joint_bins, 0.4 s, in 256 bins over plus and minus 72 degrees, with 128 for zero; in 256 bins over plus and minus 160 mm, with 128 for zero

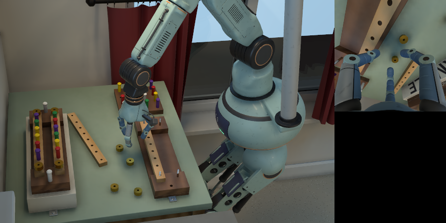R joints -22 24 109 -8 38 24, 416 165 78, 1 -2 -100, 100 6 1, 53, tips 0 -35 147, 30 17 146, -29 17 146. Torso joints 242. Base. Camera 659 1476 1155, -21 -78 -59, -97 22 5

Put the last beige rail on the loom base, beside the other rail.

143 138 108 135 132 96 97 128 128 128 128 128 128 127 127 128 128 128 128 128
